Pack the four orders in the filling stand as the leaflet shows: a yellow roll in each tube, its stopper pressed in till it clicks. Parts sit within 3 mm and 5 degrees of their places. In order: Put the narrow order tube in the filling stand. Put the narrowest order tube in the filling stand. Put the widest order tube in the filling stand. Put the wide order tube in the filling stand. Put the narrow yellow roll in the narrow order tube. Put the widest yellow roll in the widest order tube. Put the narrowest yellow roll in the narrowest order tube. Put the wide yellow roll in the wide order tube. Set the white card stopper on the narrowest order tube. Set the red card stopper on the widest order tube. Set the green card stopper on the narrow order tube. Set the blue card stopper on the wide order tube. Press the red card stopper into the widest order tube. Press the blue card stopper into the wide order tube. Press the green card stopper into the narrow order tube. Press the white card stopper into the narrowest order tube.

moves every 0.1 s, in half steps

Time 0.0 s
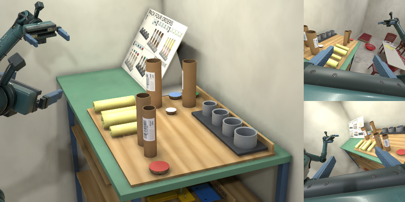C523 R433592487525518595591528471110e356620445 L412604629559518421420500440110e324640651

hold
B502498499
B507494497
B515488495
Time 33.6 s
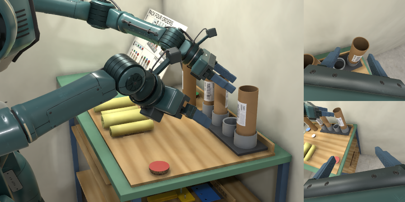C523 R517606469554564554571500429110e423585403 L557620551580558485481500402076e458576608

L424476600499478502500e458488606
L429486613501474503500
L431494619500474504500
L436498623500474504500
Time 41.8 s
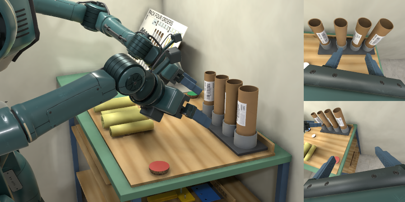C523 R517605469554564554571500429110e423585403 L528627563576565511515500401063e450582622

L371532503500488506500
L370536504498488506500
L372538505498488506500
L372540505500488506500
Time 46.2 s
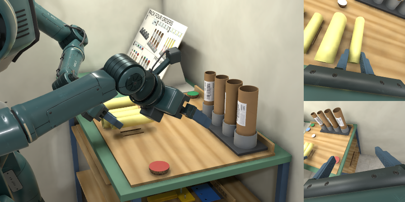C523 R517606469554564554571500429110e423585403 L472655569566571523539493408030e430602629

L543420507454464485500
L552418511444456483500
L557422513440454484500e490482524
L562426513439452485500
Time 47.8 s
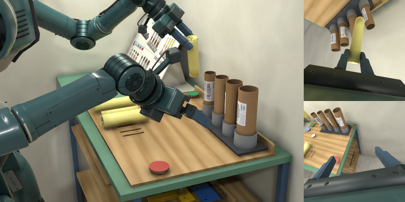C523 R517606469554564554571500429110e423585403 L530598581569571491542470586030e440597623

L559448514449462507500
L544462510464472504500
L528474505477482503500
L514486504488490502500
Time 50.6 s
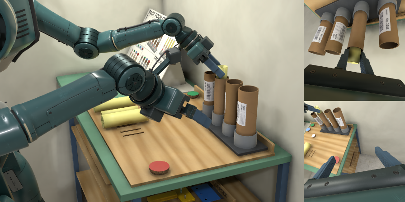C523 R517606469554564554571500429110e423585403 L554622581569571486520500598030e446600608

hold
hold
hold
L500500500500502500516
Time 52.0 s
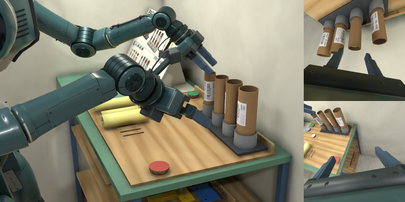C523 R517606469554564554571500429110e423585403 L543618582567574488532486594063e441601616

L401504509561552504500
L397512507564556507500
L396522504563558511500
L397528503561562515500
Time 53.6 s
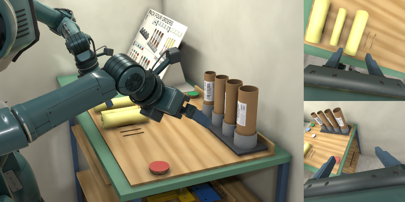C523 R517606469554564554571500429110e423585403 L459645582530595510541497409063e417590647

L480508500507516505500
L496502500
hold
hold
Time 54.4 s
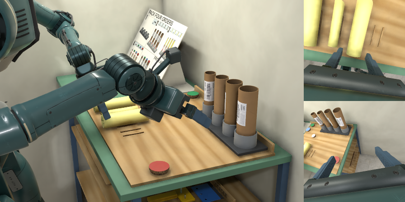C523 R517606469554564554571500429110e423585403 L459656583528595511534500406063e416592647

L512552503
L509538504
L506520502
hold
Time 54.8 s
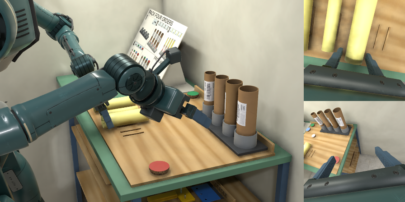C523 R517606469554564554571500429110e423585403 L460663584528595510534500406063e415595646

hold
L500500500500500500473
hold
hold
hold
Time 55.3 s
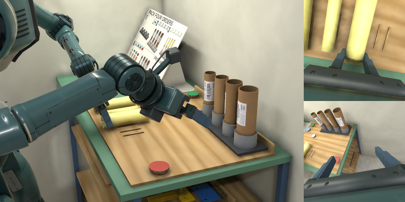C523 R517606469554564554571500429110e423585403 L460663584529595510534500406045e415595646

hold
hold
hold
hold
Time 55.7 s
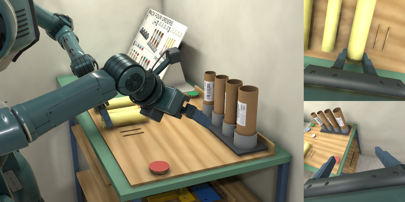C523 R517606469554564554571500429110e423585403 L460663584529595510534500406040e415595646

L505470498499494497500
L515440495495486491500
L535422489488468482500
L555416482481450473500
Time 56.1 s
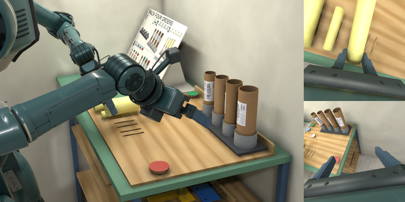C523 R517606469554564554571500429110e423585403 L466650582536593510550490414040e416593646

L571414475471442466500
L578414474463440463500
L579418472458442465500
L582420469453444467500
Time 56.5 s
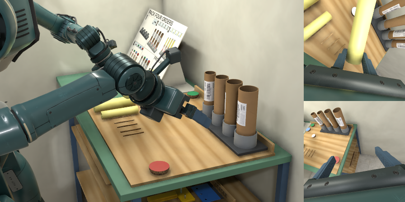C523 R517606469554564554571500429110e423585403 L483632576556583506574454451040e421596642

L587422467447446467500
L590426466444450468500
L593428465438456472500
L596428462435460475500
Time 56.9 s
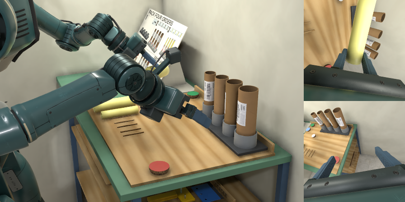C523 R517606469554564554571500429110e423585403 L503615569572569496569428507040e426601633

L600426462431462478500e532520448
L600428462430466482500e534518445
L601426460426470484500
L600426462423474487500
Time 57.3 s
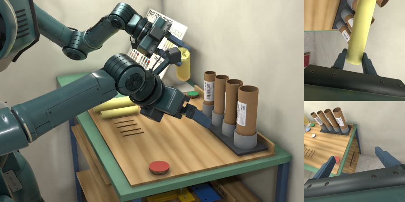C523 R517606469554564554571500429110e423585403 L526600560583553482552440561040e434605620

L600428464422480489500
L594430466422484494500
L585434468429488499500
L572444474439490501500
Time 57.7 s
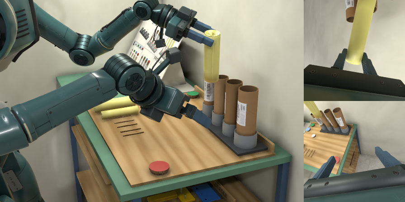C523 R517606469554564554571500429110e423585403 L545585553587537468541481589040e442605605

L554458479452494500500
L537470485468498500500
L516486494485500500500
L503496497
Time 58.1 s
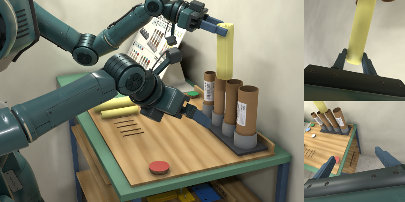C523 R517606469554564554571500429110e423585403 L552580550588530463539500592040e446603598

hold
hold
L524502488
L550504480
L561506473
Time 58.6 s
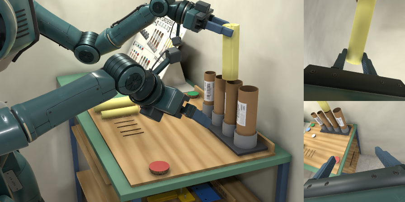C523 R517605469554564554571500429110e423585403 L556581549588530463539500592040e449600595

L559508473
L544512477
L530518486
L516524494
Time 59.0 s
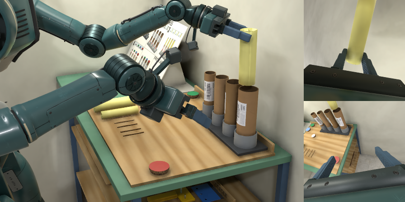C523 R517606469554564554571500429110e423585403 L567584544588530463539500592040e454593590

L505528498
L500538500
L499552502
L501570503
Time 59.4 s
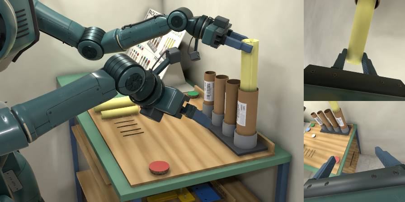C523 R517606469554564554571500429110e423585403 L568592543588530463539500592040e452596589

L502582501
L500586500
L500584500
L500572500
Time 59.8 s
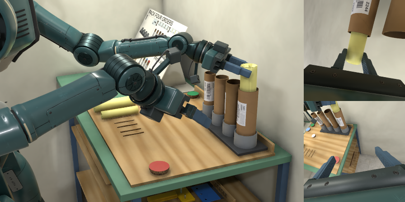C523 R517606469554564554571500429110e423585403 L568611544588530463539500592040e449601588

L500552500
L500528500
hold
hold
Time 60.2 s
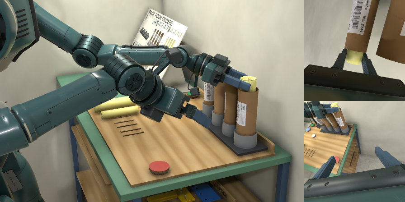C523 R517606469554564554571500429110e423585403 L568618544588530463539500592040e449601588

hold
L500500500500500500518
hold
hold
hold
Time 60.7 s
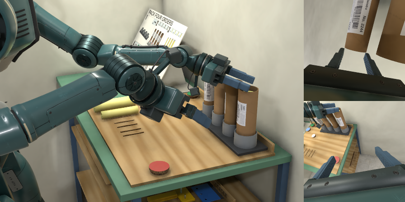C523 R517606469554564554571500429110e423585403 L568618544588530463539500592058e449601588

hold
hold
hold
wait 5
L472492510504500500487
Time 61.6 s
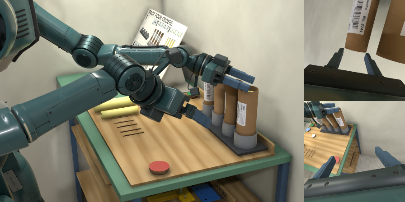C523 R517606469554564554571500429110e423585403 L567618544588530463539500592058e449601588

L440484525511500500500
L413486542529502497500
L400492547552506496500
L396502548570510499500
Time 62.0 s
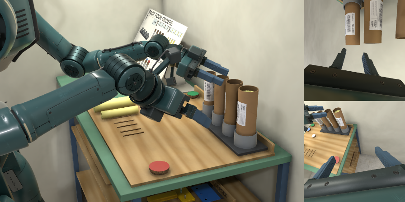C523 R517606469554564554571500429110e423585403 L548615553587539470542473587045e436613598

L398510548579514503500
L399516549580518505500
L399520549581522508500
L399526549579528513500
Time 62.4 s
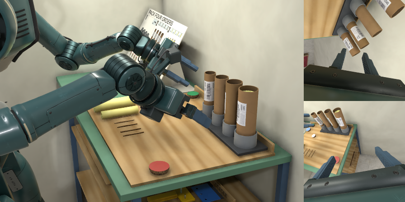C523 R517606469554564554571500429110e423585403 L528618562583554484552435556045e428613616

L399532551577532517500
L395538554574536520500
L394544556570540525500
L391548559568544528500
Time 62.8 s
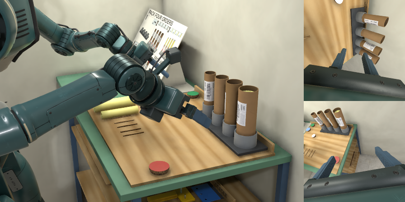C523 R517606469554564554571500429110e423585403 L503626575570572499572431492045e422605633

L391552559564546529500
L388554560560552534500
L387554559554556536500
L387552559549560538500
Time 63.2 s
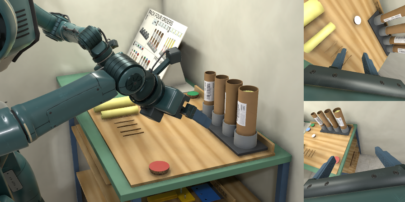C523 R517606469554564554571500429110e423585403 L478637588552585508570463439045e413595646

L388550555542560539500
L399542549533558535500
L411536543526554532500
L433524531518540525500
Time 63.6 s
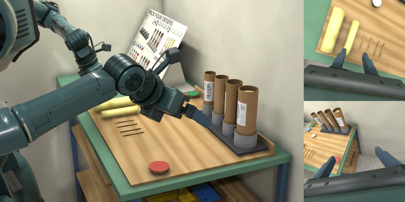C523 R517606469554564554571500429110e423585403 L459645597535593511546493411045e402585656

L455516520510526517500
L478508510504514510500
hold
L500500500
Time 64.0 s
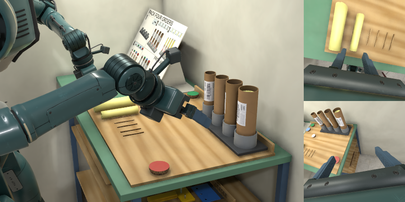C523 R517606469554564554571500429110e423585403 L453647600529595511534500406045e399582657

hold
L502504501
L507526503
L515548506
L517558507501500498500
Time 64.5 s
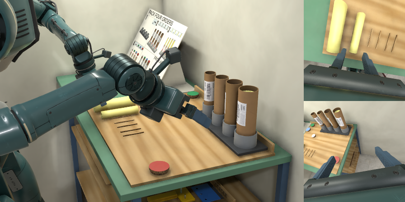C523 R517606469554564554571500429110e423585403 L455652601529595511534500406045e399584656

L515560506
L513550505
L509538504
L506522502
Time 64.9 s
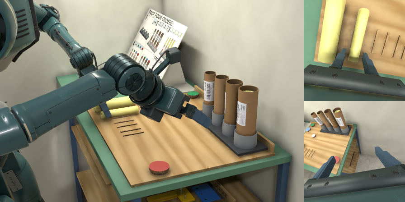C523 R517606469554564554571500429110e423585403 L457664602529595511534501406045e400588654

hold
hold
hold
hold
L500500500498500499475
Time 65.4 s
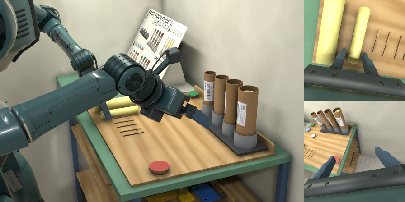C523 R517606469554564554571500429110e423585403 L458665602529595511534500406045e400589654

hold
L500500500500500500500
hold
hold
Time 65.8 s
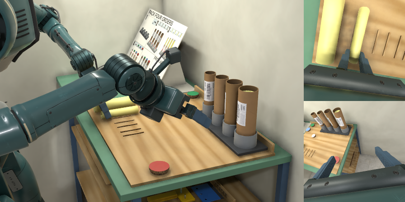C523 R517606469554564554571500429110e423585403 L458665602530595511534500406026e400588654

hold
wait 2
L504470500499492497500
L513440499495482491500
L532424500488462482500
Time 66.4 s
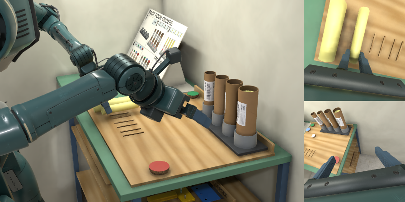C523 R517606469554564554571500429110e423585403 L458660602531594511538499408025e400587655

L549422501479444472500
L560424501473436467500
L565430501467434465500
L567432500461434464500
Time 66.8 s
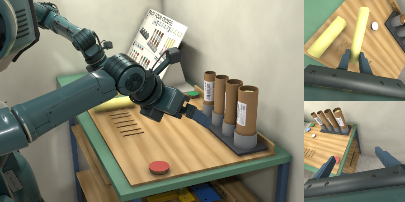C523 R517606469554564554571500429110e423585403 L472641602548587512573468439025e401586655

L570436499457438463500e509506495
L572438498454440464500
L576438499450444464500
L577442497445448466500
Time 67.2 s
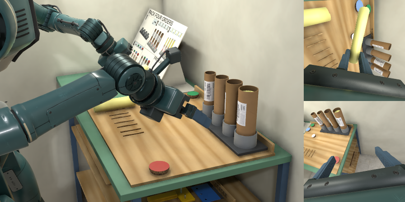C523 R517606469554564554571500429110e423585403 L487628602565575510576435492025e403589653

L581442499442450467500
L581442497438454468500
L584442496435456469500
L584444496432460470500
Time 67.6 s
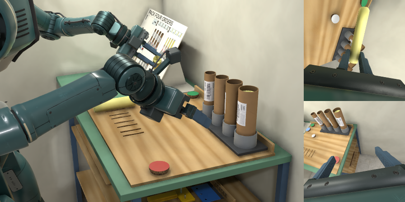C523 R517606469554564554571500429110e423585403 L506615601579561505551429549025e408596648

L584444496430464471500
L583442498426468474500
L583442498426472476500
L577446497429478477500
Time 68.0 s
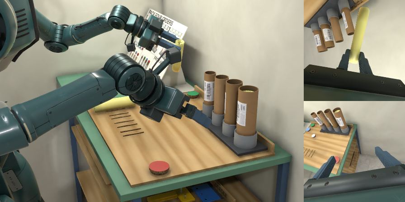C523 R517606469554564554571500429110e423585403 L524603601589545497522461590025e415605638

L569448496434482481500
L551460497449488487500
L534472497464492492500
L516486498483496495500
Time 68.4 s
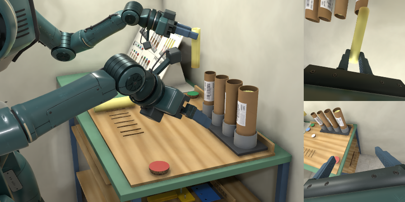C523 R517606469554564554571500429110e423585403 L536595600594533492509498600025e421609629

hold
L500500500
hold
L504502500
L528504496
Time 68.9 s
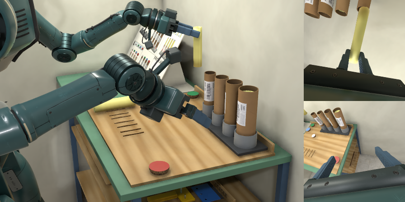C523 R517606469554564554571500429110e423585403 L537594600594532492509500600025e422609628

L550508495
L549514497
L536520498
L516524498
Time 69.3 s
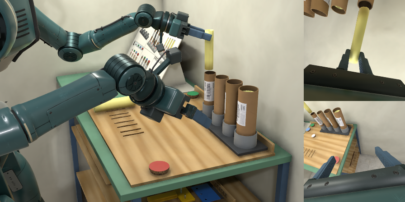C523 R517606469554564554571500429110e423585403 L547597599594532492509500600025e428608624

L504528500
L500544500
L500560500
L502578501
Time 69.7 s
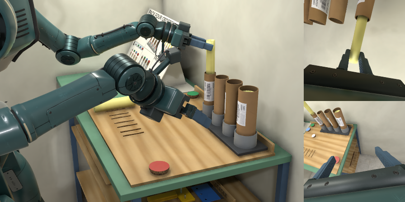C523 R517606469554564554571500429110e423585403 L547607599594532492509500600025e426610622

L502584501
L500576500
L498558499
L500532500
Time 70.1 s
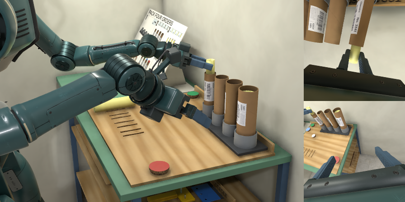C523 R517606469554564554571500429110e423585403 L547623599594532492509500600025e423615619

hold
L500500500
hold
L500500500500500500515
